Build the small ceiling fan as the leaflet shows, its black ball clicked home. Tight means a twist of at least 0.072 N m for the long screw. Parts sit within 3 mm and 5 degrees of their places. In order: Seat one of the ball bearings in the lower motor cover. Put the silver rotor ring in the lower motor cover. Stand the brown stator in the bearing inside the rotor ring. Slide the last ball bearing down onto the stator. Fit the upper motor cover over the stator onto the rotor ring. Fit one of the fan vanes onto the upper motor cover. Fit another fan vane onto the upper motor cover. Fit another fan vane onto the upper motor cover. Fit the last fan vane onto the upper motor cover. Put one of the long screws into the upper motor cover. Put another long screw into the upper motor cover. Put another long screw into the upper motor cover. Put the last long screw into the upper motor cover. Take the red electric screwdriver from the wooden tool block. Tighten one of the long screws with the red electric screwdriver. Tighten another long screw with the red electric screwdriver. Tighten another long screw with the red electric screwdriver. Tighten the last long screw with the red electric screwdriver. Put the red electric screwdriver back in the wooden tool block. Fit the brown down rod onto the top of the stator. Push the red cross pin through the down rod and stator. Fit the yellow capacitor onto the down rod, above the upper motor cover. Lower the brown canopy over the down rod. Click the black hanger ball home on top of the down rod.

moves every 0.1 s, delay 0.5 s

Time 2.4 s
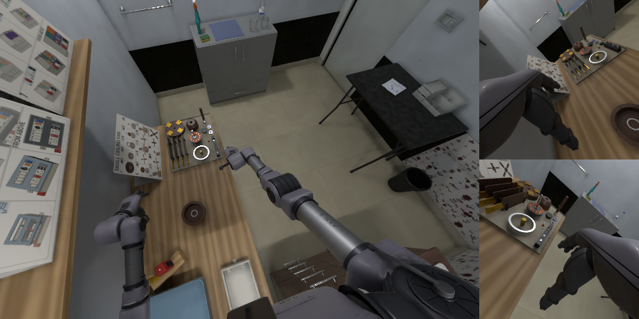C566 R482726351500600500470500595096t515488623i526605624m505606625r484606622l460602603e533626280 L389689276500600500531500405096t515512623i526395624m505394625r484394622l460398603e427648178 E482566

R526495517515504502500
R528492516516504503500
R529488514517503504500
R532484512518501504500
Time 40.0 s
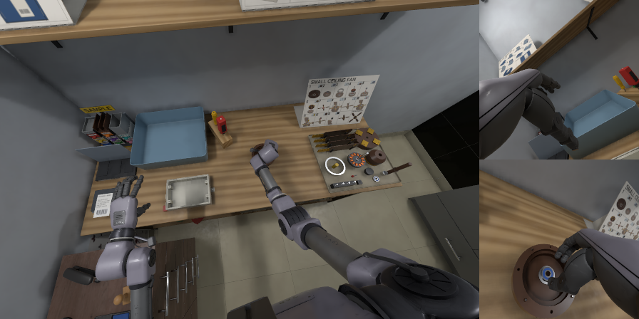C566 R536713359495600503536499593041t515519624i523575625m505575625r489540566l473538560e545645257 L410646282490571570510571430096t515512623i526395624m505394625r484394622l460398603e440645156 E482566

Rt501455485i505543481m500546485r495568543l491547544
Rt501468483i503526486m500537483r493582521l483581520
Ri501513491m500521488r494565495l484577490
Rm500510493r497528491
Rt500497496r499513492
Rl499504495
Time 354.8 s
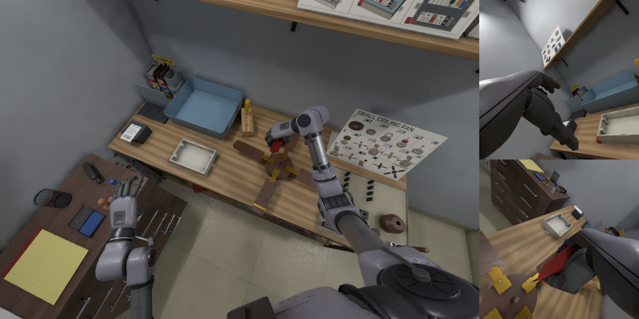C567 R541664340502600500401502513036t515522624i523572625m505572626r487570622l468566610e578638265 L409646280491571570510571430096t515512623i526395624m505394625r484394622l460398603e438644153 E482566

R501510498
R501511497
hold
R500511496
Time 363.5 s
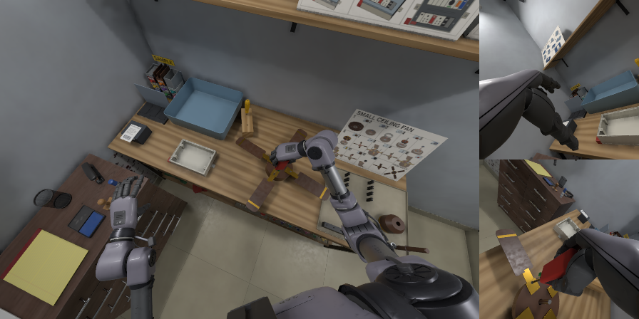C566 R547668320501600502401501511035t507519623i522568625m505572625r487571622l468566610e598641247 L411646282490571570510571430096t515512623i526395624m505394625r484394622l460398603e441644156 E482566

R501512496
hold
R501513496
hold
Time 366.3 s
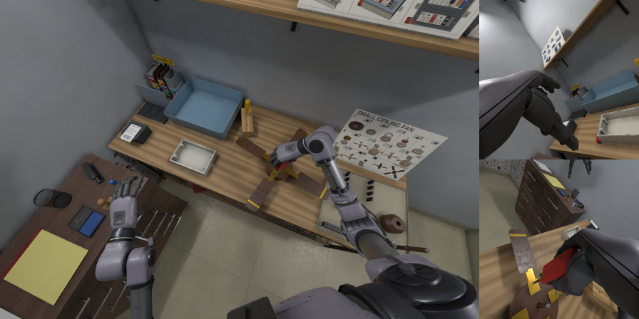C567 R546669317500600501400500494035t505520623i522568625m505573626r487572622l468566610e595640248 L409646280491571570510571430096t515512623i526395624m505394625r484394622l460398603e438644153 E482566

R501499500t508540485i498479493
R504496501500501500500
R510492502500503499500
R521494504499505499500t506540485m500486496r501495499
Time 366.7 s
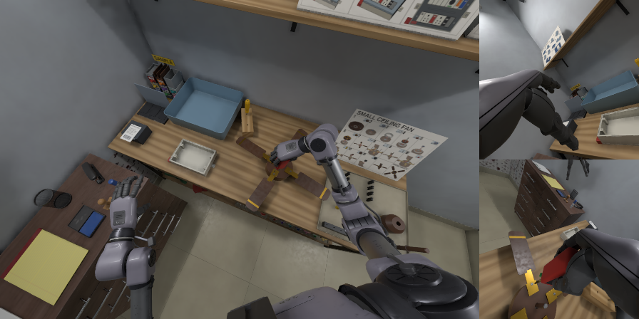C567 R545665317500600501400500494035t506521623i522569625m505573626r487572622l468566610e596640249 L409646280491571570510571430096t515512623i526395624m505394625r484394622l460398603e438644153 E482566

R533499506499507500500
R538502507499508500500
R538502507499509499500t506539486r501494498
R530502506499507499500
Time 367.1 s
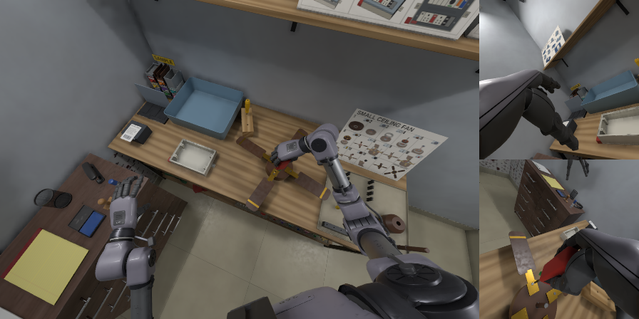C567 R546665317500600501400500495036t510521624i523570625m505573625r487571622l468566610e597639249 L409646280491571570510571430096t515512623i526395624m505394625r484394622l460398603e438644153 E482566

R522501504500505500500
R513500502500503500500
hold
Rt506539486
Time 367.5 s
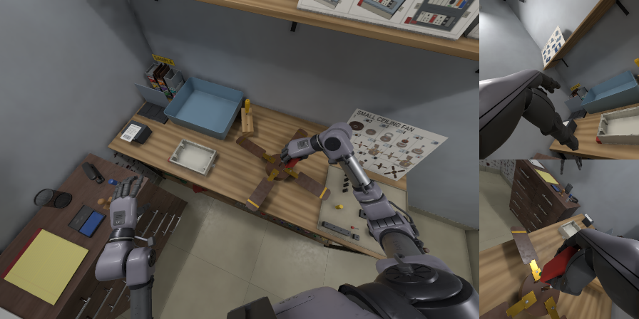C567 R559664319501600499400501504036t508521623i523570625m505573626r487572622l468566610e613629248 L409646280491571570510571430096t515512623i526395624m505394625r484394622l460398603e438644153 E482566

hold
hold
R500502501
R500505501501500501500
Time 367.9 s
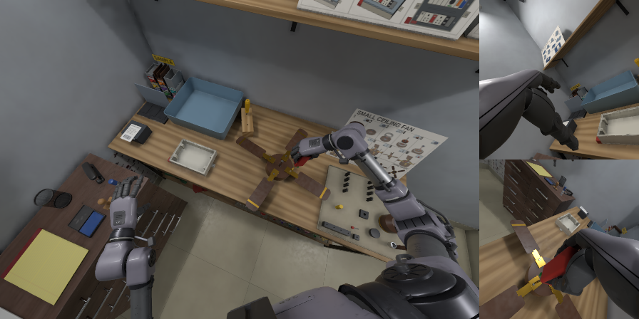C567 R569665321501600498401502513035t507521623i522569625m505573626r487572622l468566610e623619247 L409646280491571570510571430096t515512623i526395624m505394625r484394622l460398603e438644153 E482566

R500507500
R501508500
R500508500
R501509499
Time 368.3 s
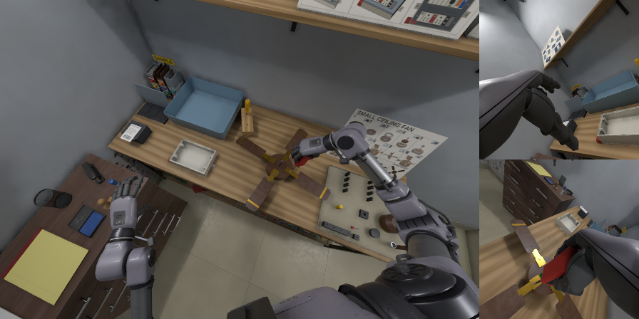C567 R569665321501600498401502513035t504521623i522569625m505573626r487573622l468566610e623619247 L409646280491571570510571430096t515512623i526395624m505394625r484394622l460398603e438644153 E482566

R501510498t512539487i499482494r501493498
R501511497t516539486i499482494r500494499
R501511497
hold
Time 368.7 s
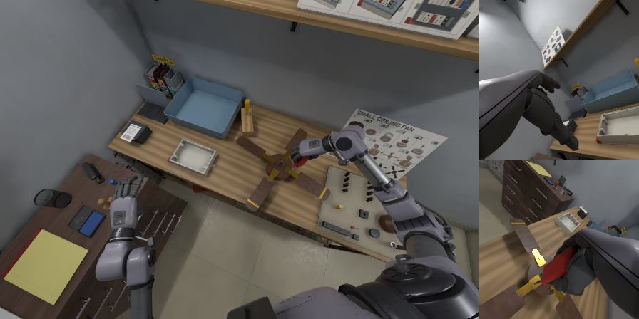C567 R569667321500600499401500513035t503521623i522568625m505573626r487573622l468566610e622620246 L409646280491571570510571430096t515512623i526395624m505394625r484394622l460398603e438644153 E482566

hold
hold
R501512496
hold
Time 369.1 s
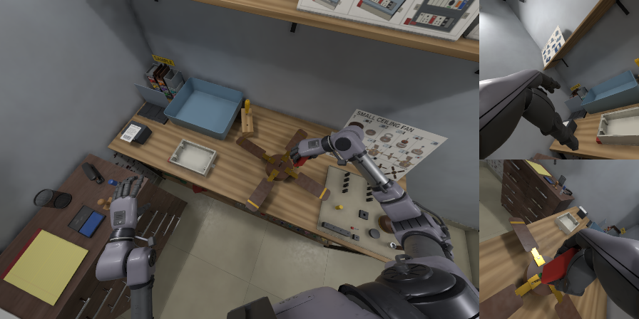C566 R570668325500600500401500512035t503521623i522568625m505573625r487573622l468566610e624621249 L411646283490571570510571430096t515512623i526395624m505394625r484394622l460398603e441644156 E482566

R501512496r500494499
hold
hold
R500512496
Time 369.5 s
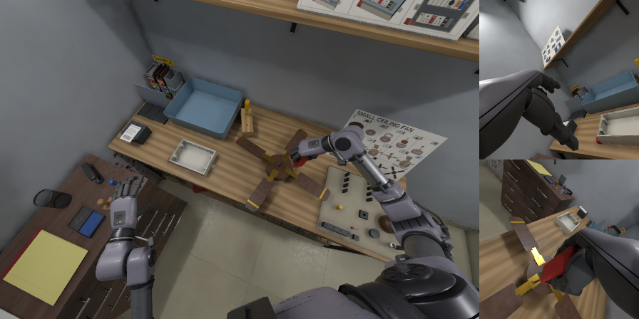C566 R571668325501600500401501512035t508521623i523570625m505573625r487572622l468566610e624621249 L411646282490571570510571430096t515512623i526395624m505394625r484394622l460398603e441644156 E482566

hold
hold
R501512495
hold
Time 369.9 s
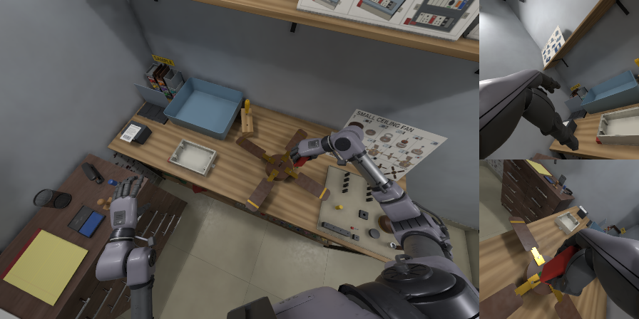C566 R571668325501600500401501512035t508521623i523570625m505573625r487572622l468566610e624621249 L411646283490571570510571430096t515512623i526395624m505394625r484394622l460398603e441644156 E482566

R501512496
R502512496
R501512496
hold
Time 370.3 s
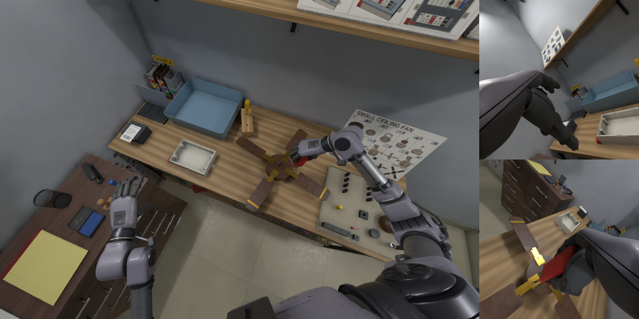C566 R571668325501600500401501512035t508521623i523570625m505573625r487572622l468566610e624621249 L411646283490571570510571430096t515512623i526395624m505394625r484394622l460398603e441644156 E482566

R501512496
hold
R501513496
hold
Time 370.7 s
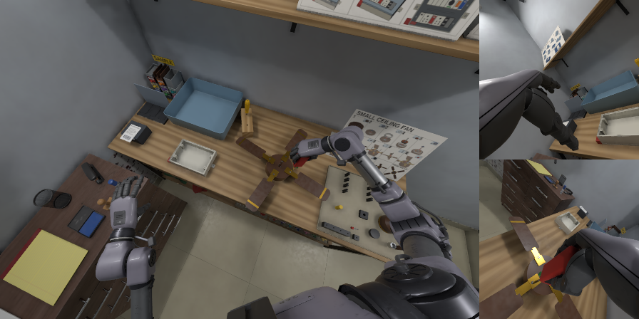C566 R570668325501600500401501512035t509521623i523570625m505573625r487572622l468566610e624622249 L411646283490571570510571430096t515512623i526395624m505394625r484394622l460398603e441644156 E482566

hold
R501511496
R501511497
R501512498
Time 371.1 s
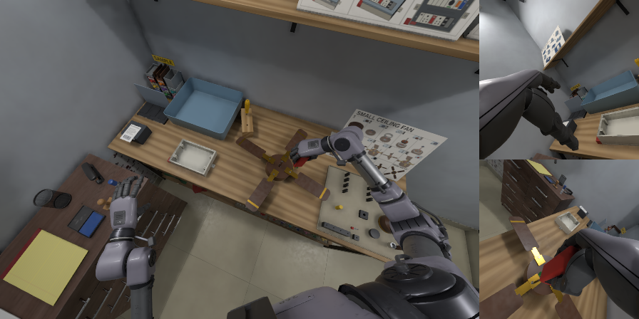C566 R571668325501600500401501512035t508521623i523570625m505573625r487572622l468566610e623622249 L411646283490571570510571430096t515512623i526395624m505394625r484394622l460398603e441644156 E482566

R501511498498500500500
R501509497498496499500
R501507497499492499500
R501505497499490500500
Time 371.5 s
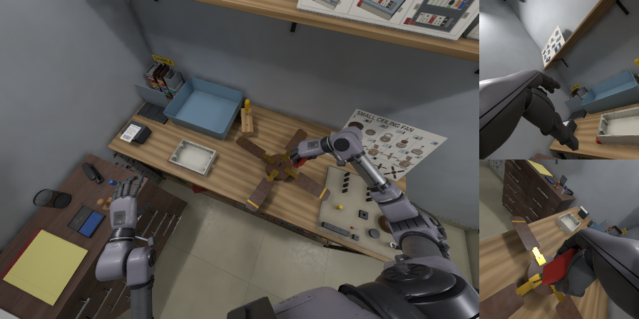C567 R571671319500600500401500511034t499520622i522565624m505573625r487572622l468566610e623624244 L412647278490571570510571430096t515512623i526395624m505394625r484394622l460398603e441645151 E482566

R501502497498491500500
R501499498
R500495499t512540486i498481494
R500490499500500500500
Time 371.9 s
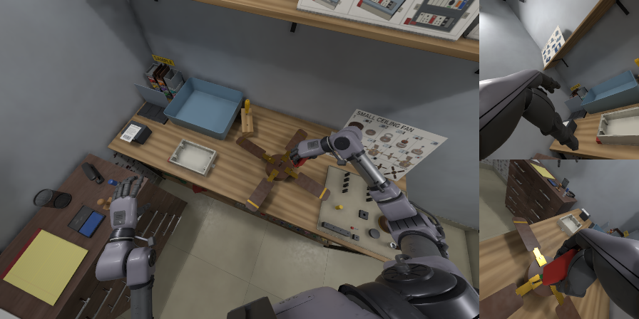C567 R569669321500600500400500507034t499520622i522565624m505573625r487572622l468566610e620623247 L409646280491571570510571430096t515512623i526395624m505394625r484394622l460398603e438644153 E482566

R500488500
R500489502t510539487i498479493r501494498
R501497501
Rt508539486m500485495
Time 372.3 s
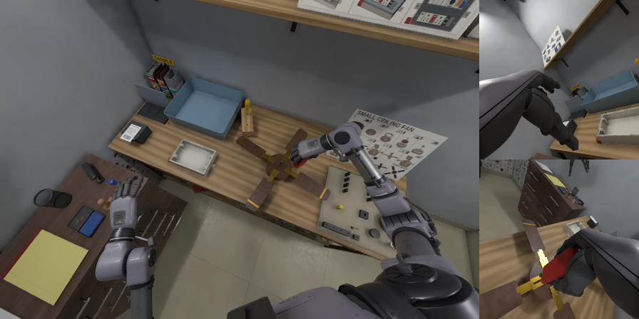C567 R569669321500600499400500494035t505520623i522568625m505573625r487571622l468566610e617624249 L409646280491571570510571430096t515512623i526395624m505394625r484394622l460398603e438644153 E482566

hold
R500498503t507539486
R499494508500502500500
R497493517500504500500
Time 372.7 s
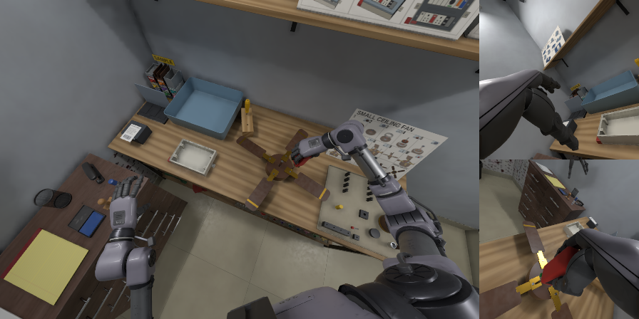C567 R569665321500600499400500494035t506521623i522569625m505574626r487571622l468566610e619622250 L409646280491571570510571430096t515512623i526395624m505394625r484394622l460398603e438644153 E482566

R496496529499506500500
R494501537499508500500
R493502538499509500500
R494502534499508499500
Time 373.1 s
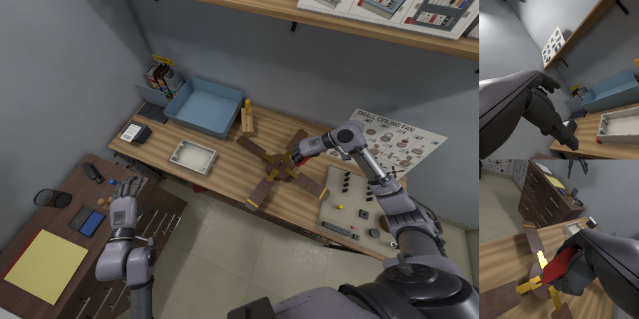C567 R569665321500600499400500494035t504521623i522568625m505574626r487572622l468566610e619622250 L409646280491571570510571430096t515512623i526395624m505394625r484394622l460398603e438644153 E482566

R495501526500506499500t510538488m500484495
R497501517
R499500508501502500500
hold
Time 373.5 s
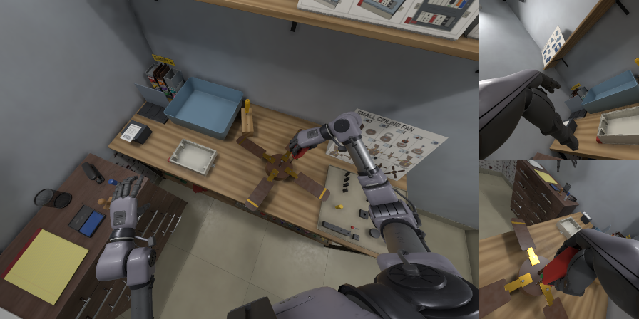C567 R567664332500600497400500503034t502521622i522568625m505574626r487572622l468566610e609627258 L409646280490571570510571430096t515512623i526395624m505394625r484394622l460398603e438644153 E482566

hold
hold
R500502499
R500506498
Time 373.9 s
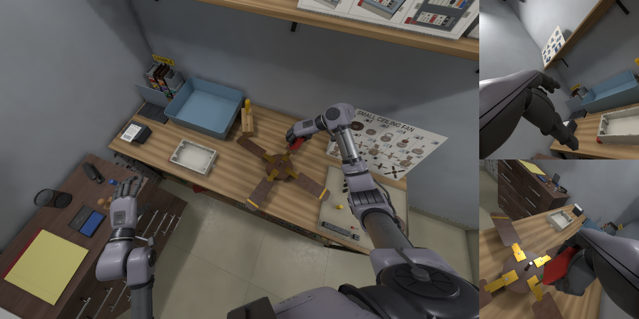C567 R565665343500600496401500512034t501521622i522567625m505574626r487572622l468566610e598629267 L409646280490571570510571430096t515512623i526395624m505394625r484394622l460398603e438644153 E482566

R500508498
R500508499
R500507500
R501510499500500500500
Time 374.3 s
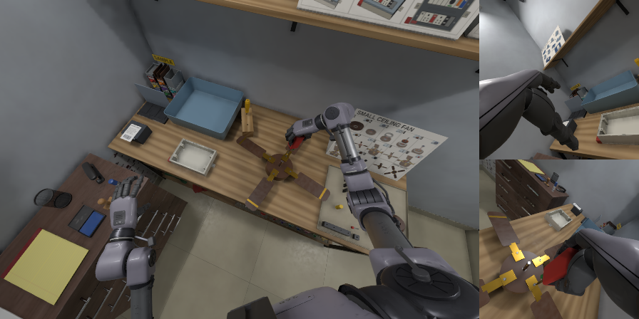C567 R565665344499600496401500513034t501521622i522567625m505574626r487572622l468566610e598629267 L409646280491571570510571430096t515512623i526395624m505394625r484394622l460398603e438644153 E482566

R500511498
R500512496t518540486i499483494m500486496r500494499
R500512496
hold
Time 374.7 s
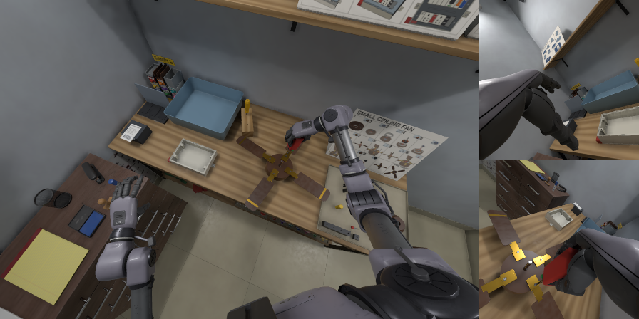C567 R565668344499600497401500513034t500521622i522567625m505573626r487572622l468566610e598630266 L409646280491571570510571430096t515512623i526395624m505394625r484394622l460398603e438644153 E482566

hold
hold
R500513495
hold
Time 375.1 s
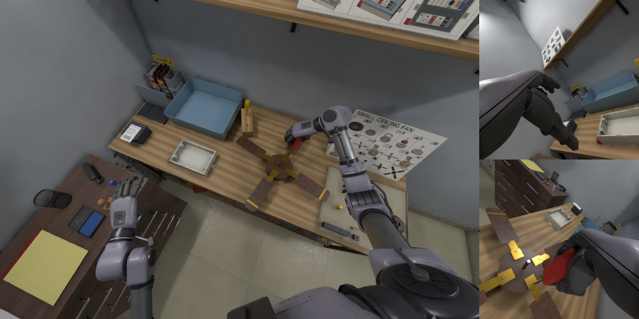C566 R567668347499600498401499512034t500521622i522566624m505573625r487572622l468566610e599630269 L411646283490571570510571430096t515512623i526395624m505394625r484394622l460398603e441644156 E482566

R501514495
hold
hold
hold
